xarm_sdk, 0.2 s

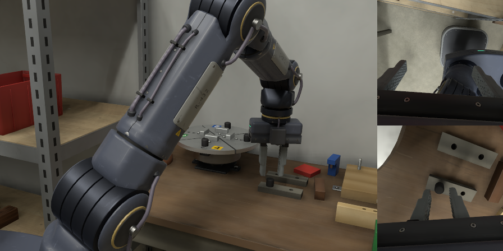R 484 -394 54, 0 0 -100, 31 -95 0, 30. L 230 266 251, 0 0 -100, 0 -100 0, 110. Base. Camera -397 -490 414, 91 31 -28, 33 -94 1
right.set_servo_cartesian([483.8, -393.7, 53.9, -179.8, 0.1, 18.0])
right.set_gripper_position(231)
left.set_servo_cartesian([229.6, 266.4, 250.9, -180.0, 0.1, 0.0])
left.set_gripper_position(850)
base.move(0.0, 0.0, 0.0)

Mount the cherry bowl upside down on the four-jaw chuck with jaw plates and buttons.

right.set_servo_cartesian([483.7, -393.6, 53.2, -179.9, 0.1, 17.9])
left.set_servo_cartesian([229.5, 266.3, 250.9, -180.0, 0.0, 0.0])
base.move(-0.1, 0.0, 0.0)
